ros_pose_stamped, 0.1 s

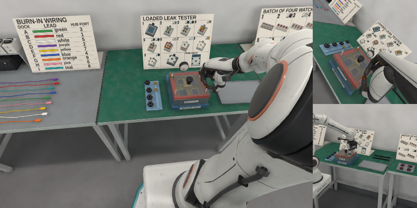R 491 -150 120, 0 1 -100, 93 38 1, 4, tips 24 48 155, 25 83 157, 9 64 89, -15 61 80, -31 59 72. Base. Head -6 54. Camera 13 148 673, 59 -6 -81, -10 -99 0
pose: {position: {x: 0.4908, y: -0.1503, z: 0.1202}, orientation: {x: -0.559, y: -0.829, z: -0.005, w: 0.001}}
gripper: {position: 0.0037}
thumb: {thumb_x: 0.0239, thumb_y: 0.0482, thumb_z: 0.1549}
index: {index_x: 0.0254, index_y: 0.0828, index_z: 0.1569}
middle: {middle_x: 0.0091, middle_y: 0.0638, middle_z: 0.0893}
ring: {ring_x: -0.0147, ring_y: 0.0609, ring_z: 0.0796}
little: {little_x: -0.0309, little_y: 0.0591, little_z: 0.0725}
base: {forward: 0.0000, left: 0.0000, turn_left: 0.000}
head: {pan: -0.104, tilt: 0.941}

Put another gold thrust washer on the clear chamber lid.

pose: {position: {x: 0.4902, y: -0.1513, z: 0.1177}, orientation: {x: -0.559, y: -0.829, z: -0.005, w: 0.001}}
gripper: {position: 0.0000}
thumb: {thumb_x: 0.0246, thumb_y: 0.0560, thumb_z: 0.1516}
index: {index_x: 0.0267, index_y: 0.0757, index_z: 0.1540}
middle: {middle_x: 0.0091, middle_y: 0.0638, middle_z: 0.0892}
ring: {ring_x: -0.0151, ring_y: 0.0615, ring_z: 0.0791}
little: {little_x: -0.0302, little_y: 0.0590, little_z: 0.0725}
head: {pan: -0.106, tilt: 0.941}
